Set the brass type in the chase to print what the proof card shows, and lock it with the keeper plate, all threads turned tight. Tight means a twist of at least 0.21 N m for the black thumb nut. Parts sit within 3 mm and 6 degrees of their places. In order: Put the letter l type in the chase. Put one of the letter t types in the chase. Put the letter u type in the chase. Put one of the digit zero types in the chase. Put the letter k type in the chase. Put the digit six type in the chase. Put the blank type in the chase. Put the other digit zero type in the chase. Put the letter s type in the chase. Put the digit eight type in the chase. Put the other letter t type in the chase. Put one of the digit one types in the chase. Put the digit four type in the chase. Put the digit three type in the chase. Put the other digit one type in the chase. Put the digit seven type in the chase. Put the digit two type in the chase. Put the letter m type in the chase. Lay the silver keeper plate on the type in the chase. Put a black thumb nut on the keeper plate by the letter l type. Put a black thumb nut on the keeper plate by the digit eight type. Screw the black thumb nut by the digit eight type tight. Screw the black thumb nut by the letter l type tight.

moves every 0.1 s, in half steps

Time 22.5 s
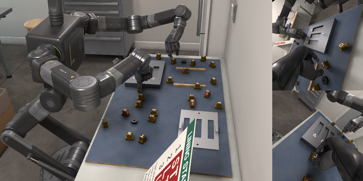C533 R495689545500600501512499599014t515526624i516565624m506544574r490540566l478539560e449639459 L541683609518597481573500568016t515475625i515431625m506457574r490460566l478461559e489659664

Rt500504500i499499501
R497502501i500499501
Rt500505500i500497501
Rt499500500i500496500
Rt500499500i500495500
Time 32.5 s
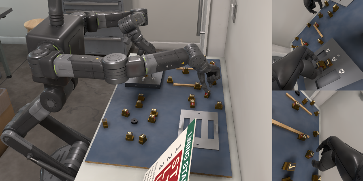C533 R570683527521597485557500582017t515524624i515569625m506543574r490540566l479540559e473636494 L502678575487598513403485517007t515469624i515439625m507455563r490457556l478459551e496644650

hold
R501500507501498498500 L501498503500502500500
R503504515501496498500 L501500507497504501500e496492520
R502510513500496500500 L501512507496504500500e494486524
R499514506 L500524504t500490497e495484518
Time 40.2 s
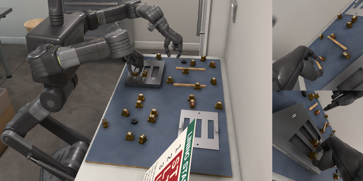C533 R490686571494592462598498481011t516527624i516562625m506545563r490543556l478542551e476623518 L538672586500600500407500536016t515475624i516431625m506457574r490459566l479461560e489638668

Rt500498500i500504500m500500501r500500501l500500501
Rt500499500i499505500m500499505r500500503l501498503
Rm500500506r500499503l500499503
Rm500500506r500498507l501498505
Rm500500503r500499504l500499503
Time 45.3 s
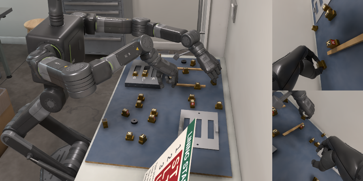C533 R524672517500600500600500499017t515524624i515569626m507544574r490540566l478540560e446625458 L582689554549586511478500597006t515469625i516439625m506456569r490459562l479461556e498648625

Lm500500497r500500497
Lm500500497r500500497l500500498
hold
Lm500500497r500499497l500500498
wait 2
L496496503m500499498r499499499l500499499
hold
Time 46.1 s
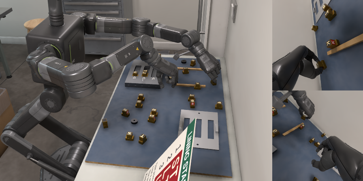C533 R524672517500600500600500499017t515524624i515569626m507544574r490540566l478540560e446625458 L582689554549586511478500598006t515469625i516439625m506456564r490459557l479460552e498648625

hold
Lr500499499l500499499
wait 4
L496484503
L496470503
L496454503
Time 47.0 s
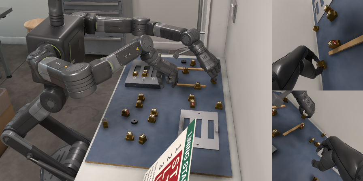C533 R524672517500600500600500499017t515524624i515569626m507544574r490540566l478540560e446625458 L582687554549586511478500597007t515469625i516439625m506455563r490457556l478458551e498647625

L494446503
L480450507501494503500
L461466513503484504500
L434482521503472504500
L410494528502460505500
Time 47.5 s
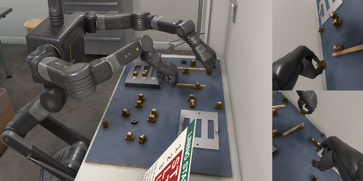C533 R524672516500600500600500499017t515524624i515569626m507544574r490540566l478540560e446625458 L574677557546587517467499594007t515469625i516439625m506455563r490457556l478458551e498641633

L396498532502454508500e495474552
R500496504 L391498534504452509500
R514498512500502500500 L388496535504450509500
R531500526500504500500 L387500536501448510500
R556498544500508500500 L389498537501450510500e498484508
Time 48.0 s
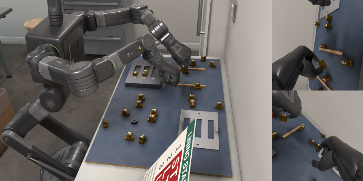C533 R528672519500600500600500498017t515524624i515569626m507544574r490540566l478540560e449625461 L545677566528589535430494571007t515469625i516439625m506455563r490457556l478458551e497636644

R576498562498510499500 L390498536501450510500e499482502
R588498573498512499500 L389498537500450512500
R591500575500512500500 L390496538500450512500
R592516573500512500500e567510611 L392496535501452510500e498468492
R585536566499512497500e556520610 L399498531500456509500e493440492
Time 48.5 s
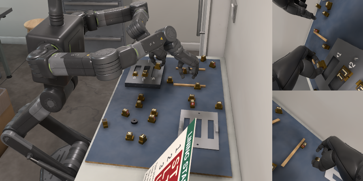C533 R551673537498600500599502487017t515524624i515569626m507544574r490540566l478540560e468626486 L515678576504591541407488535007t515469625i516439625m506455563r490457556l478458551e496632644

R564546550499508497500 L423496524501466507500e492444489
R541546534499506497500 L446496516501476507500e494464490
R520528513 L471498507502488505500e496478491
R505510503
hold
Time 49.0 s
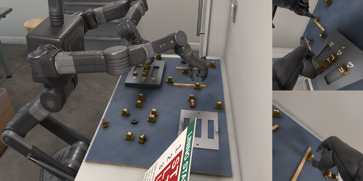C533 R561682544499600499598501483017t515524624i515569626m507544574r490540566l478540560e474631500 L503678581493591540403485517007t515469625i516439625m506455563r490457556l478458551e495622643

hold
hold
hold
R498496499 L498498499
R497496496 L497498496
hold
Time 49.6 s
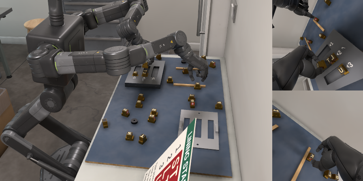C533 R561682544500600499598500483017t515524624i515569626m507544574r490540566l478540560e474631499 L503678580493591541403484517007t515469625i516439625m506455563r490457556l478458551e495623643

hold
hold
R501508503503498499500 L500514500497500501500e498494504
R503522506503496499500 L502528501495500502500e497492510
R503530504 L501526503496500500500e499502506
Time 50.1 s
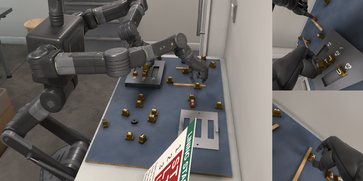C533 R562685545500600500599500484017t515524624i515569626m507544574r490540566l478540560e474633499 L504682580492592539403484518007t515469625i516439625m506455563r490457556l478458551e495622643

R501528503500498500500 L500516500e501504503
R497516501 L499508497499502497500
R496510500t500502500i500496500 L501504498498502495500
Rt500505500i500494500 L496502500496500482500
R498500499 L491504500496498470500e499486486
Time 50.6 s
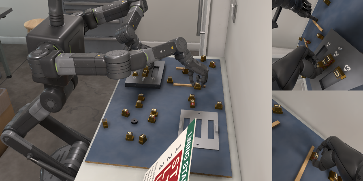C533 R562689545500600500599500485012t515527624i515565626m507544574r490540566l478540560e475635499 L504684580500593537402493518007t515470625i516440625m506455563r490457556l478458551e495622643

Rt500504500i500494500 L490506497495500475500e496474482
Rt500504500i501494500 L492506493e497480485
Rt500499500i501494500 L496504491499500497500e500492487
Rt500501500i500497499 L496500491
R497500501t500506499i500494498m500500499r500500499l501500499
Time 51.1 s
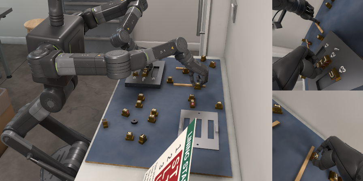C533 R562689545500600500599500485009t515528625i516560626m507544574r490540566l478540560e475635499 L503686578508593535402502518007t515470625i516440625m506455563r490457556l478458551e494619639

Rt501511497i501491496m500500497r500500497l501500497
Rt501513496i502489496 Lt502487496i501510497
Rm500500497r500500497
R498494499t501512497i502488497m500500497r500500497l501500498
R498484499m500500497l501500498
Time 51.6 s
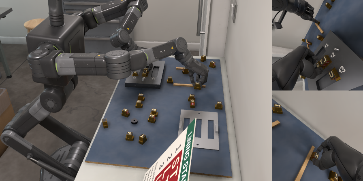C533 R562689545500600500599500485007t515530624i516560626m507544570r490540562l479540556e475635499 L503686578508593535402502518007t515469624i515439625m506455563r490457556l478458551e494619639

R498470499m500500497r500500497l500500498 Lt502491498i502509498
R498454499i502488496m500500497r500500497l500500498 Lt500497499i500503499
R495444497 Lt500501500i500499500
R482444483m500500497r500501497l500501498 Lt500501500
R464452467499500502500e481468456 L497494501t500502500i500498500
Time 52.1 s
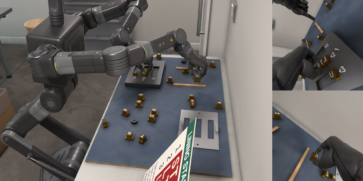C533 R560678543500600500599500485007t515530624i516560626m507544565r491540558l479540553e474630497 L503686578508593535402502518009t515471625i515437626m506455563r490457556l478458551e494618639

R439470444498500504500m500500497l500501498e468472426 L496474498t500502500i500498500
R419488431499500506500e456486405 L500454500
R408498430499500506500m500501498r499501499l500501499e448488403 L518446505495502502500t500504500i499495500m500501503r500501502l500501502
R406498442499500506500 L540448510487506502500m500502504r500501504l500501503
R406498463498500508500 L574456522477512505500m500501507r500503505l501502506
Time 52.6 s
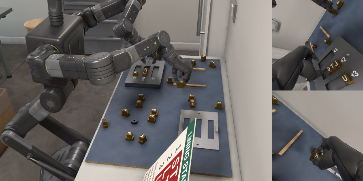C533 R538675526496600499599504485008t515530624i516559626m507545562r490541556l478542551e462625475 L509674579508595529402501521016t515475625i515432626m506457566r490459559l478459553e492614646

R410500481498500508500t502512497r500502499 L600470529470516509500i500498500m500500504r500501506l500500504
R413498501498500508500 L615484535465516510500m500500503l500500502
R416498516498500508500e481488481 L613494532465516510500m500500502r500500504l500500502e476544578
R420498534498500508500e494484499 L589496525473512508500m500500502r500500502
R423498549498500508500e507486513 L559498516482508504500m500500502r500500502
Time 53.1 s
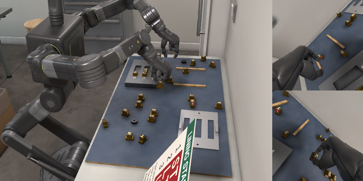C533 R516675530490599497598509484008t516530624i516559626m507545562r490543556l478542551e454622466 L535671585500600503406500533017t515476625i515430626m506457571r490460565l478460558e487623667

R426498569498498508500e523482533 L527498508490504501500m500500502l500500502
R428500586498498508500e532480549 Lm500500502r500500501
R432498604498500508500e545478572 L500498500m500500502l501500501
R438496619499500506500e553482595 Ll501501501
R442496632499500506500e555482616 Lm500499502
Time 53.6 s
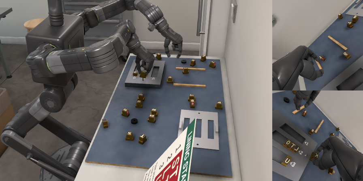C533 R498676556485599496598515485008t516530624i516559626m507545562r490543556l478542551e464617481 L538672586500600500406500534017t515476625i515430626m506457573r490460566l479461559e487625669

R448498633497500505500e549484624
R459504612498500504500e536492610
R474514577500500504500e522504576
R487510536
hold
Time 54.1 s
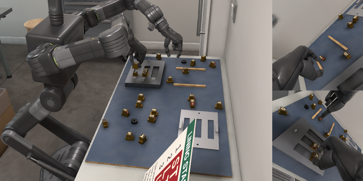C533 R491678578481598494597518484008t516530624i516559626m507545562r490543556l478542551e472616505 L538672586500600500406500534017t515476625i515430626m506456574r490460566l479461560e487624669

hold
hold
R499498497497500496500
R499502497496498495500
R497514496497498496500
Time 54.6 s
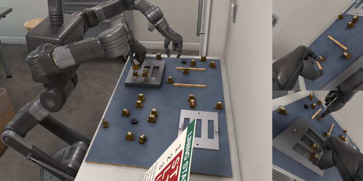C533 R492678577483598493598516485008t516530624i516559626m507545562r490543556l478542551e472615506 L538672586500600500406500534017t515476625i515430626m506456574r490460566l479461560e487625669

R497524496
R499526497
R499518497
R499508497499500497500
R499502497499500493500
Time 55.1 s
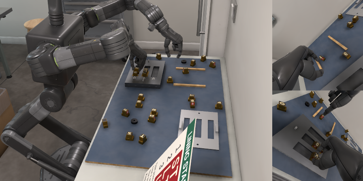C533 R492684577484598492598514485008t516529624i516559626m507545562r490543556l478542551e473618506 L538672586500600500406500534017t515476625i515430626m506456574r490460566l479461560e487625669

R496502498496500482500
R492504498495500472500
R490506497497500476500
R493504496500500488500
R495504493
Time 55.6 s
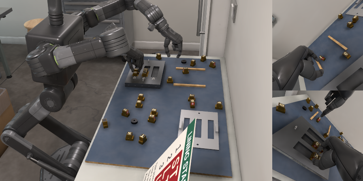C533 R491685577500599490599498485008t516529624i516559626m507545562r490543556l478542551e473617509 L538672586500600500406500534017t515476625i515430626m506456574r490460566l479461560e487625669

R496502491
hold
R496496498499500497500
R496496498
R496498498500500500500
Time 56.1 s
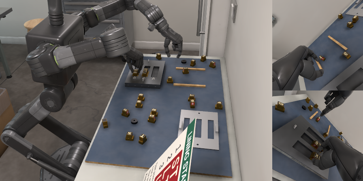C533 R491686576501599489599497485008t516529624i516559626m507545562r490543556l478542551e473617509 L538672586500600500406500534017t515476625i515430626m506456574r490460566l479461560e487625669

Rt501510498i501492498
Rt500503499i500497499
Rt500499500i500501500
R498496499t500498500
Rt500498500i500502500
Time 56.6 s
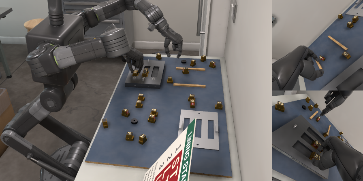C533 R491686576500599490599498485011t516527625i516561626m507545562r490543556l478542551e473617509 L538672586500600500406500534017t515476625i515430626m506456574r490460566l479461560e487625669

Rt500498500i500502500
Rt500495500i499506500m500500502r500499501l500499501
Rt499497500i499506500r500499502l500500503
Rt499499500m500499507r500498506l500499504
Rt500502500m500497506r500499504l501497504
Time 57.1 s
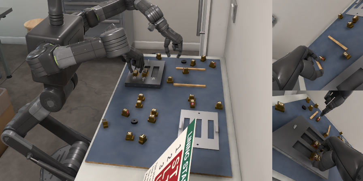C533 R491686576500599490599498485017t515524625i515568626m507544567r490541560l478541554e473617509 L538672586500600500406500534017t515476625i515430626m506456574r490460566l479461560e487625669

Rt500502500m499499507r500497504l501498505
Rm499501504r500499505
R496494498m499501504
R496474498m500500502l500500502e493480496
R496458495500502500500t500499500i500501500m500500502
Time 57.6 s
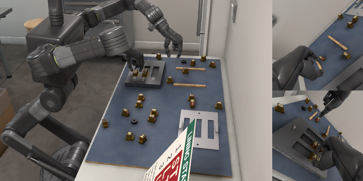C533 R491684576500599490599498485016t515525625i515568626m506544573r490540565l479539559e473615508 L538672586500600500406500534017t515476625i515430626m506456574r490460566l479461560e487625669

R493468480498508499500m500500501r500500501
R487486461498514499500
R476498430497524501500
R468498408496534503500
R463498391495540504500e475480441
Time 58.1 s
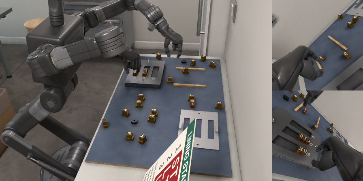C533 R485680560497599488594498465017t515524625i515569626m506544574r490540566l478539560e470613500 L538672586500600500406500534017t515476625i515430626m506456574r490460566l479461560e487625669

R462500386495544504500e457444449
R460498385494544503500e450438445
R460498385494544503500e446448444
R460498385495544504500e445462438
R462498381495544504500e444482424 L497498496
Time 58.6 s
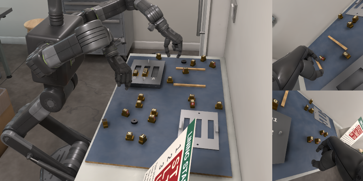C533 R475680529489598487572499431017t515524625i515569626m506544574r490540566l478539560e457600484 L537672586500600500406500534017t515476625i515430626m506456574r490460566l479461560e487625669

R460498381497544505500e440502417 L493498483500498500500
R461500383496544507500e437510416 L489498467500492500500
R459500382496544507500 L483496443501486498500
R461500383496544507500 L477500426501480498500
R463500389497542505500 L475516416500478500500
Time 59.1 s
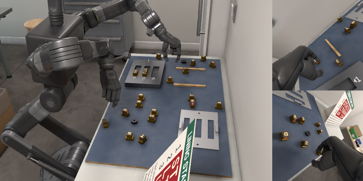C533 R464680499479597491540500408017t515524625i515569626m506544574r490540566l478539560e438604461 L534672573500600500403501523017t515476625i515430626m506456574r490460566l479461560e491623659

R465500397497538505500 L474534418500478500500
R472508421498530504500 L480546437500484500500e521510423
R481514447498520504500 L487544461500490500500
R491510475496510503500 L492528485500494500500
hold
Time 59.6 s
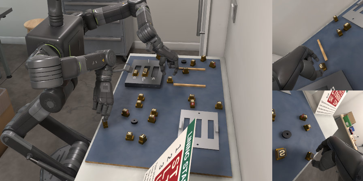C533 R459683483475597495521500402017t515524625i515569626m506544574r490540566l478539560e424612449 L530682560500600500401500512017t515476625i515430626m506456574r490460566l479461560e496626642

hold
R496498503500500500500 L499498502
R497498501
L499500502
L504510505500498500500
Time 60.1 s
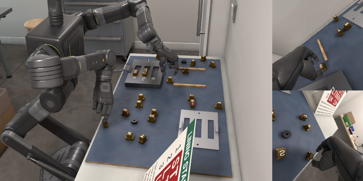C533 R459683483475597495521500402017t515524625i515569626m506544574r490540566l478539560e424612449 L530682560500600500401500512017t515476625i515430626m506456574r490460566l479461560e496626642

L507520508500496500500
L505526507
L502526505
L499520502
L497510501t500497500i500504500
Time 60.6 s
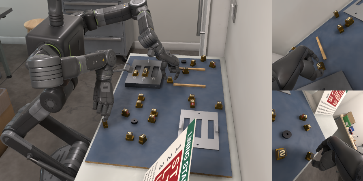C533 R459683484475597495521500402017t515524625i515569626m506544574r490540566l478539560e424612449 L532689561500600500401500511017t515476625i515430626m506456574r490460566l479461560e496629642

Lt500494500i500506500
Li500506500
Lt500495500i500506500
Lt500500499i500506500
Lt500501500i501506500
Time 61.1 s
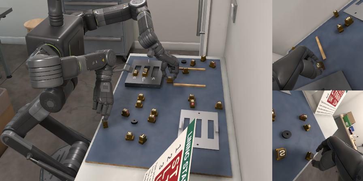C533 R459683484475597495521500402017t515524625i515569626m506544574r490540566l478539560e424612449 L531689561500600500401500511009t515471624i515438626m506456574r490460566l479461560e497630642

Lt500497499i500504499
Lt501491498i501506497m500500498r500500499l500500499
Lt502486496i502509496m500500497r500500497l501500497
Lt502486496i502511496
L499498502t501488497m500500497r500500497
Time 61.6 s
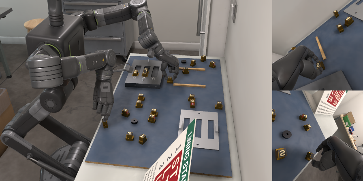C533 R459683484475597495521500402017t515524625i515569626m506544574r490540566l478539560e424612449 L531689561500600500401500511006t515469624i516439625m506456572r490460563l479461557e497630642

Lm500500497r500500497l501500497
Lm500500497
Lm500500497r500500497
Lm500500497r500500497l500500498
hold
Lm500500497r500499497l500499498
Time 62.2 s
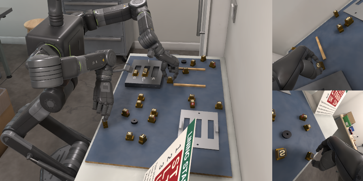C533 R459683484475597495521500402017t515524625i515569626m506544574r490540566l478539560e424612449 L531689561500600500401500511007t515469624i516439625m507456567r491460559l479461553e497630642

hold
hold
L500498504m500499498r499499499l500499499
hold
hold
L498498504m500500499r500498499l500499499
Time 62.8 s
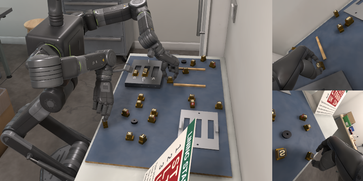C533 R459683484475597495521500402017t515524625i515569626m506544574r490540566l478539560e424612449 L532689561500600500401500511007t515469624i516439625m507455563r490459557l479459552e497630642

hold
hold
L498484504
L498470504
L499454502e496474500
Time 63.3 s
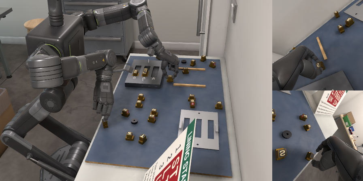C533 R459683484475597495521500402017t515524625i515569626m506544574r490540566l478539560e424612449 L532687561500600500401500511007t515469624i516439625m507455563r490457556l478458551e496629643

L499444502500502500500e493466505
L495444504500514500500
L488454509502530501500
L482474517503552504500
L478488520503572504500
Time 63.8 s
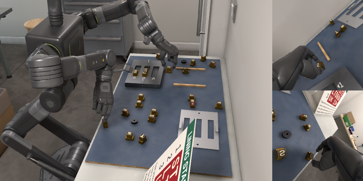C533 R459683483475597495521500402017t515524625i515569626m506544574r490540566l478539560e424612450 L530675563499600502405499531007t515469624i516439625m507455563r490457556l478458551e494624649

L473498524505586503500e484520567
L471498525504592500500e483520561
L469498524504594500500e486522547
L469496524504594500500e490526535
L470498522505592498500e496528520
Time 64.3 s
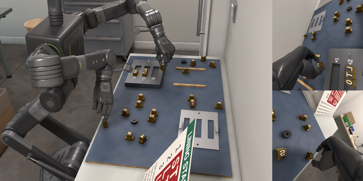C533 R459683484475597495521500402017t515524625i515569626m506544574r490540566l478539560e424612450 L522675569502600507458494591007t515469624i516439625m507455563r490457556l478458551e490629663

L469498524505592498500e501528507
L467498523505592498500e504526497
L468498526505594496500e506526494
L468500526503594495500e508520486
L468500526503594495500e511516481
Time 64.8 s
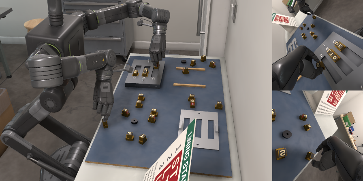C533 R459683484475597495521500402017t515524625i515569626m506544574r490540566l478539560e424612450 L515676575512599506540490591007t515469624i516439625m507455563r490457556l478458551e491636663

Re499494502 L469496524503592495500e511510476
L468500526503594495500e511510476
L468496526500594496500e510506473
L469500528500594496500e509506475
L471498525498588495500e507502479
